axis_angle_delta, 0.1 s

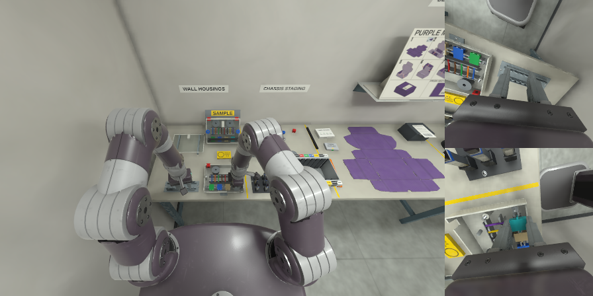R 393 -74 49, 0 1 -100, -100 -1 0, 32. L 354 183 119, -1 0 -100, -20 98 0, 37. Base. Head 0 52. Camera 18 0 846, 62 0 -78, 0 -100 0

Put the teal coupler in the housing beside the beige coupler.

right position: 0.1 0.0 -0.2; rotation: -0.99 0.10 0.00 0.3; gripper: 2.0
left position: 0.0 0.0 0.0
base: 0.0 0.0 0.0
